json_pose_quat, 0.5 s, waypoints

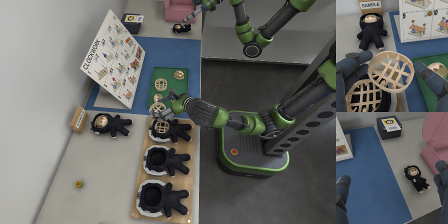R 571 -314 219, 77 -29 -57, -27 -96 13, 126, tips 0 -75 146, 12 74 147, -12 74 147. L 657 255 111, 85 -6 -52, -14 -98 -11, 64, tips 0 41 145, 12 -37 147, -12 -43 147. Camera 544 691 775, 9 -53 -84, -99 -14 -1
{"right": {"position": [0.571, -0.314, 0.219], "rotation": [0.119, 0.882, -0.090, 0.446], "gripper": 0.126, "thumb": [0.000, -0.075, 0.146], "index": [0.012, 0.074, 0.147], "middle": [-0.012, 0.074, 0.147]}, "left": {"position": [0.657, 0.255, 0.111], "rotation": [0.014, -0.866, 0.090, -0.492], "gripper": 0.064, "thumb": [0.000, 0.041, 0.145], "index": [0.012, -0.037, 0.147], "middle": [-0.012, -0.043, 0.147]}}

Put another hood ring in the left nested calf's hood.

{"right": {"position": [0.571, -0.315, 0.219], "rotation": [0.120, 0.882, -0.089, 0.446]}, "left": {"position": [0.643, 0.394, 0.112], "rotation": [0.069, -0.870, -0.011, -0.487], "gripper": 0.048, "thumb": [0.000, 0.037, 0.145], "index": [0.012, -0.036, 0.146], "middle": [-0.012, -0.036, 0.147]}}
